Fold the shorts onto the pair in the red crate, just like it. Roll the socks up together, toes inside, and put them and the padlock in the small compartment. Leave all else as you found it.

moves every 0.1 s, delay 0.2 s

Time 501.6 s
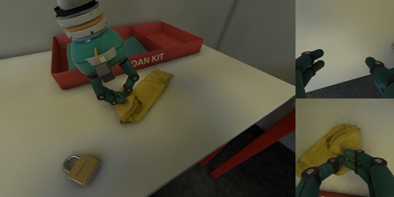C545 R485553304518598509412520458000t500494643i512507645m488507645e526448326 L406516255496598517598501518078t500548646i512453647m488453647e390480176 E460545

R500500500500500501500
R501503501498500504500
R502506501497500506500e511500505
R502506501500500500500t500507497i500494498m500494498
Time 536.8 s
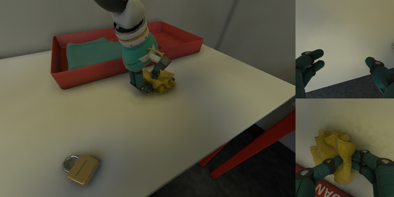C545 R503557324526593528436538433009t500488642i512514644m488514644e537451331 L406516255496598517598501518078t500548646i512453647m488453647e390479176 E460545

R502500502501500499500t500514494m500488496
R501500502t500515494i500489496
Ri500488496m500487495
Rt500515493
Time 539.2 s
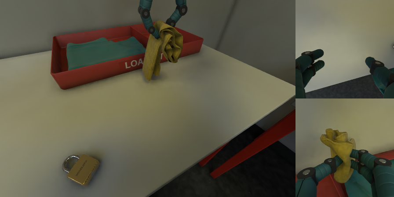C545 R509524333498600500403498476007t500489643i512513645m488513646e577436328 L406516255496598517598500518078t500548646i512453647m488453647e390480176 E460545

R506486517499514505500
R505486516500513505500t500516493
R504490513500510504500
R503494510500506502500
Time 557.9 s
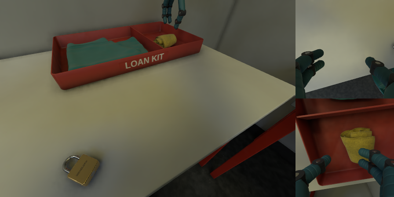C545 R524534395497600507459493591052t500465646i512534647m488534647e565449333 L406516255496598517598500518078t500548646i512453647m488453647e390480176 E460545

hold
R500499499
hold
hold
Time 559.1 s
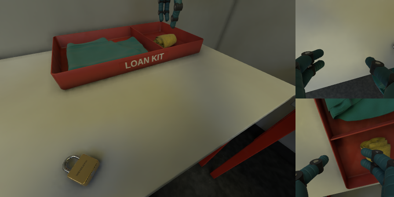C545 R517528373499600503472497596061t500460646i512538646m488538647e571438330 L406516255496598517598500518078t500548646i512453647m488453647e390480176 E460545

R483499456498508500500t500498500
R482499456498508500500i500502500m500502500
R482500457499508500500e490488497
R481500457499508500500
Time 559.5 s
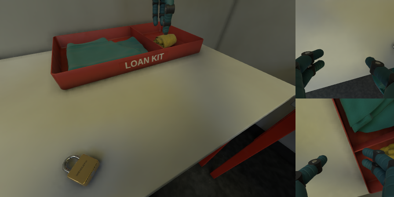C545 R510527354500600501484499599066t500458646i512541646m488541647e572435328 L406516255496598517598501518078t500548646i512453647m488453647e390480176 E460545

R480501457499507500500
R479502457499507500500
R479503457499507500500
R479503458500507500500e472491497
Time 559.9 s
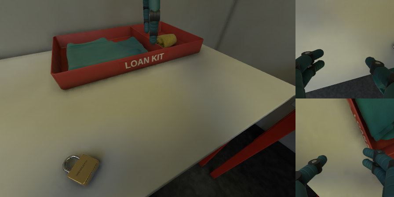C545 R502528335500600500495500600067t500457646i512542646m488542647e566430327 L406516255496598517598501518078t500548646i512453647m488453647e390480176 E460545

R478504457500507500500e468491495
R478505457500507500500e466494495
R478506458500507501500e465495493
R480509458499507500500e462498492
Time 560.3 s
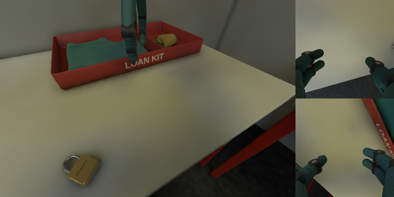C545 R492529316500600500506500600067t500457646i512542646m488542647e554427326 L406516255496598517598501518078t500548646i512453647m488453647e390480176 E460545

R479506460499507500500e463497489
R479508458499507500500
R480508459500507501500
R481509460500507501500
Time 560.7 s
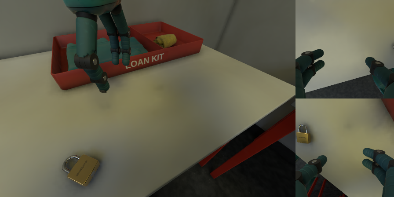C545 R483533297501600500517500599067t500457646i512542646m488542647e537426322 L406516255496598517598501518078t500548646i512453647m488453647e390480176 E460545

R482513461500507500500
R484517462500506500500
R486520465500505500500e463510479
R487521470500505501500e468511480
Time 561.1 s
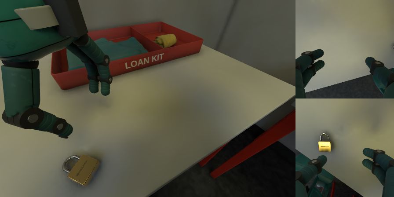C545 R475538279500600500527500596067t500457646i512542646m488542647e520427315 L406516255496598517598501518078t500548646i512453647m488453647e390480176 E460545

R490517477499504501500e476511485
R494512483e484509490
R497507492500501500500
hold
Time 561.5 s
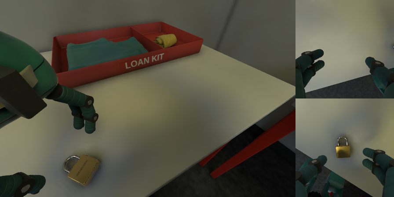C545 R471545267500600500533500594067t500457646i512542646m488542647e506432306 L406516255496598517598500518078t500548646i512453647m488453647e390480176 E460545

R500500500
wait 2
R501503500
R503506501t500501500i500499500m500499500
R504510501t500505500i500497500m500497500
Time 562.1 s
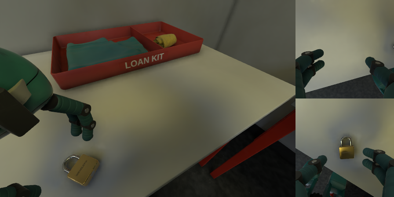C545 R470546266500600500533500594067t500457646i512542646m488542647e504433304 L406516255496598517598501518078t500548646i512453647m488453647e390480176 E460545

R504512501t500503500
R503514500t500505500i500496500m500496500
R502516500t500511498i500491499m500491499
R501516501t500503500i500498500m500498500
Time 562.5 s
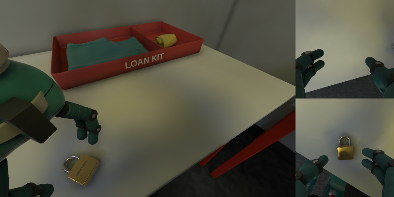C545 R472550266500600500533500594062t500460646i512540646m488540647e503436305 L406516255496598517598501518078t500548646i512453647m488453647e390480176 E460545

R500514500t500507499i500494499m500494499
R500511500t500496501i500501501m500501501
R500508500m500501500
R500504500
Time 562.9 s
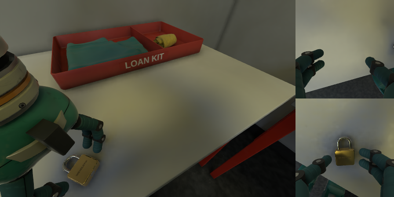C545 R472557266500600500533500594050t500467645i512534646m488534646e501441305 L406516255496598517598501518078t500548646i512453647m488453647e390480176 E460545

Ri500501500m500501500
hold
R500500500t500504500i500495500m500496500
Rt500505500m500495500
Rt500505500i500495500m500495500
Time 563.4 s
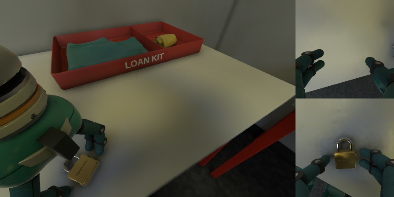C545 R472559266500600500533500594055t500464646i512535647m488535646e500443305 L406516255496598517598501518078t500548646i512453647m488453647e390480176 E460545

Rt500505500i500494500m500495500
Rt500505500i500494500m500495500
Rt500506500i500494500m500495500
Rt500506500i500499500m500495500
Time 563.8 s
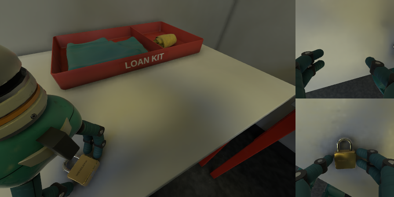C545 R472559266500600500533500594042t500470646i512529647m488529647e500443305 L406516255496598517598501518078t500548646i512453647m488453647e390480176 E460545

Rt500501500i500499500m500499500
Rt500509497i500492498m500494498
Rt500517494i500485496m500488497
Rt500522491i500481494m500483495
hold
Rt500521492i500481494m500483495
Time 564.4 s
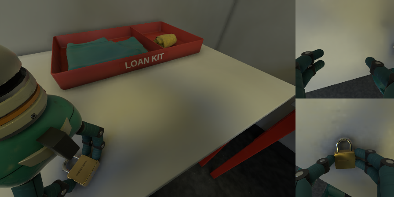C545 R472559266500600500533500594035t500474645i512526647m488526646e500443305 L406516255496598517598501518078t500548646i512453647m488453647e390480176 E460545

hold
hold
R500493500
R500485501
R501479502e508481501
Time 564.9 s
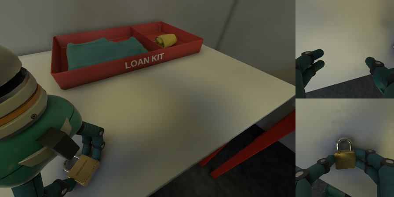C545 R472559266500600500533500594034t500475645i512526647m488526646e500443305 L406516255496598517598501518078t500548646i512453647m488453647e390480176 E460545

R503476504500501500500e511479502
R505476510500503500500e516481507
R508478517500504500500e521482511
R512480524500505500500e527484515
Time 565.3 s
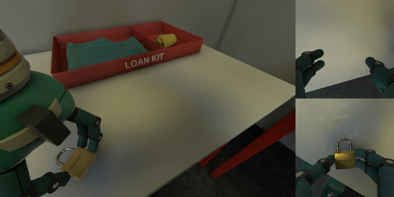C545 R473551267500600500534500594034t500475645i512526647m488526646e504436305 L406516255496598517598500518078t500548646i512453647m488453647e390480176 E460545

R515482530500505500500e532485517
R518485534499504500500e535488518
R519487537500504499500
R519490536500505499500
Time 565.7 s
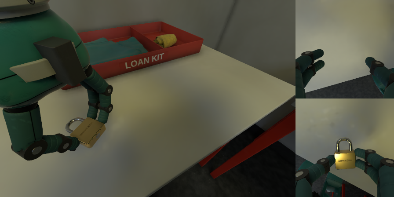C545 R477542277500600500541500591034t500475645i512526647m488526646e515428312 L406516255496598518598501518078t500548646i512453647m488453647e390480175 E460545

R518492536500505500500
R518495534500505500500
R517497532500506500500
R516497532500506500500
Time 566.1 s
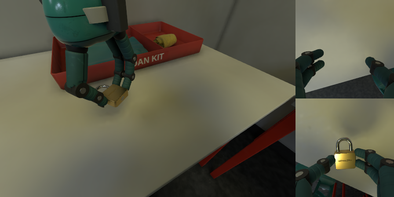C545 R485538293500600499547501588034t500475645i512526647m488526646e531425320 L406516255496598517598500518078t500548646i512453647m488453647e390480176 E460545

R517497532501506499500
R517498531501506499500e531506509
R517498531500506500500e533511509
R518498532500506500500e535514509
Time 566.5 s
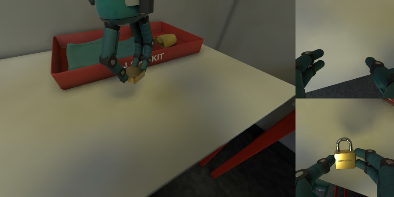C545 R493536308500600500555500584034t500475645i512526647m488526646e545426324 L406516255496598517598500518078t500548646i512453647m488453647e390480175 E460545

R518498532500506500500e532512506
R519499533500506500500
R518497533501506500500
R519499532500506499500e524510502
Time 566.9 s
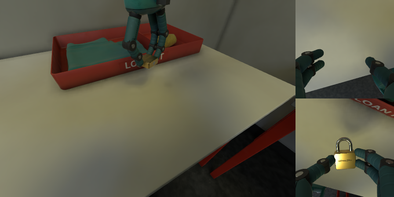C545 R501536322500600499562501578034t500475645i512526647m488526646e560432328 L406516255496598517598500518078t500548646i512453647m488453647e390480176 E460545

R518499532500506500500e524513502
R518499532500506500500e519508500
R518498533501506500500e515504498
R518499532501506500500e512504499
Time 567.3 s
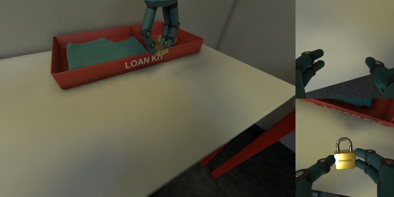C545 R509535336500600499569500572034t500475645i512526647m488526646e571435329 L406516255496598517598500518078t500548646i512453647m488453647e390480176 E460545

R518499532500506500500e510504499
R518500532500506500500e507505500
R517498533501506500500
R517501532500505500500
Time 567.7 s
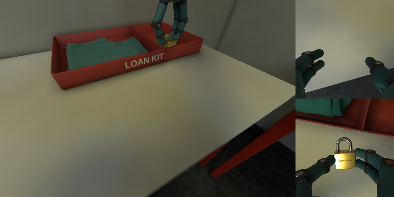C545 R516535351500600499575500566034t500475645i512526647m488526646e576438329 L406516255496598517598500518078t500548646i512453647m488453647e390480176 E460545

R516501531500505500500
R517502532501506500500
R517505532501506500500
R516508532500505500500
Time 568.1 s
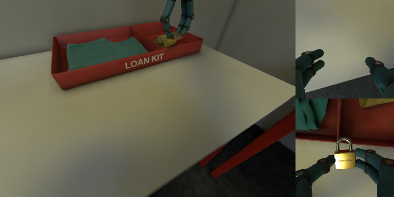C545 R524535365500600499581501559034t500475645i512526647m488526646e579441329 L406516255496598517598501518078t500548646i512453647m488453647e390480176 E460545

R515510531500505500500
R514510529500505500500
R513509525501504500500e489511506
R510508519501503500500
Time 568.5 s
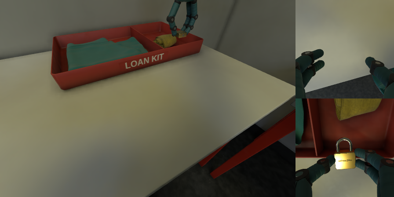C545 R531539379500600499585501552034t500475645i512526647m488526646e577446331 L406516255496598517598501518078t500548646i512453647m488453647e390480175 E460545

R507505514501502500500
R504502508
hold
hold
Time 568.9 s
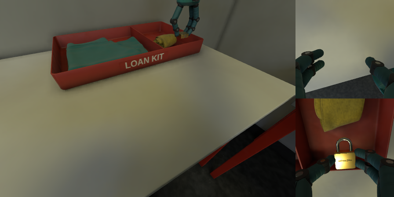C545 R535542388500600500588500548034t500475645i512526647m488526646e573450332 L406516255496598517598501518078t500548646i512453647m488453647e390480176 E460545

hold
R500503500
R500506500
R500509500
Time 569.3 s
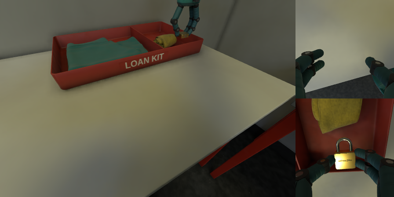C545 R535542389500600500588500548034t500475645i512526647m488526646e573451332 L406516255496598517598501518078t500548646i512453647m488453647e390480176 E460545

R500511500
R499514500
R499515500
R500516500t500520493m500482494
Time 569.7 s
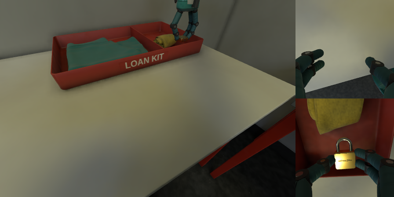C545 R535547389500600500588500548034t500475645i512526647m488526646e572453333 L406516255496598517598501518078t500548646i512453647m488453647e390480176 E460545

R500515500
R500514500
R501512500
R500510500
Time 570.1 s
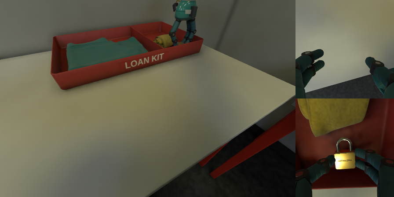C545 R535554389500600500588500548034t500475645i512526647m488526646e570457334 L406516255496598517598501518078t500548646i512453647m488453647e390480176 E460545

R500507500
R500503500
hold
hold
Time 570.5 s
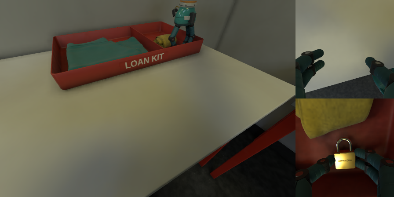C545 R536558389500600500588500548034t500475645i512526647m488526646e569460334 L406516255496598517598501518078t500548646i512453647m488453647e390480176 E460545

hold
R500501500
R500502500
hold
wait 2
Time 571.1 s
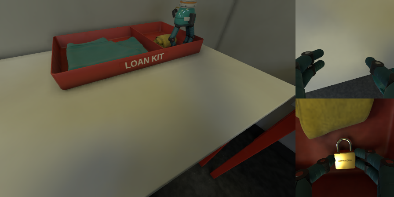C545 R535558389500600500588500548034t500475645i512526647m488526646e569461334 L406516255496598517598501518078t500548646i512453647m488453647e390480176 E460545

R500500500
R500501500
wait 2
R500501500
R500502500
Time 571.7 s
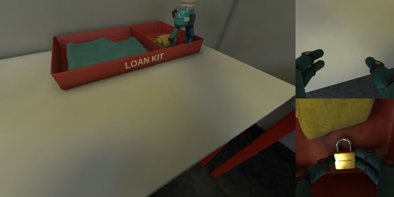C545 R535559389500600500588500548034t500475645i512526647m488526646e569461334 L406516255496598517598501518078t500548646i512453647m488453647e390480176 E460545

hold
hold
Rt500511497i500490497m500491498
R500501499t500501500i500500501m500500501
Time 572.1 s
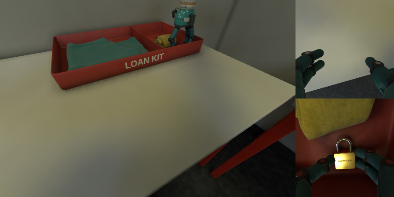C545 R535559389500600500588500548034t500474645i512525647m488525646e569461334 L406516255496598517598501518078t500548646i512453647m488453647e390480176 E460545

R500501499499500500500t500499500i500502500m500502500
Rt500498500i500503500m500503500
Rt500497500i500503500m500503500
Rt500492500i500508500m500507500
Rt500491500i500511500m500508500
